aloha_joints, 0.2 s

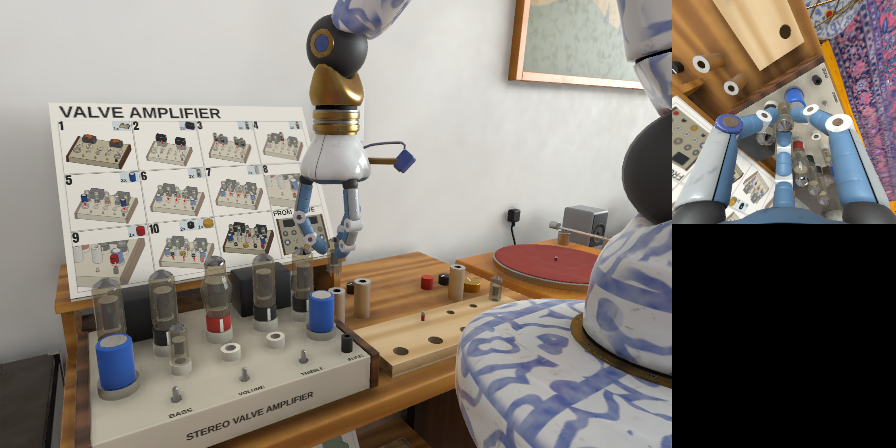R joints -33 11 -3 122 0 46 -89, 398 182 980, 1 0 -100, -48 88 -1, 15, tips 0 -14 146, 14 8 146, -13 8 145. Torso joints 548. Base. Camera -84 456 1151, 84 -48 -25, -49 -87 1
[-0.570, 0.200, -0.047, 2.124, -0.008, 0.797, -1.546, 0.11, 0.000, -0.014, 0.146, 0.014, 0.008, 0.146, -0.013, 0.008, 0.145, 0.548, 0.000, 0.000, 0.000]

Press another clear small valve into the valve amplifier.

[-0.645, 0.252, -0.007, 2.009, -0.014, 0.863, -1.436, 0.00, 0.000, -0.002, 0.140, -0.001, -0.001, 0.137, 0.001, -0.001, 0.137, 0.548, 0.000, 0.000, 0.000]
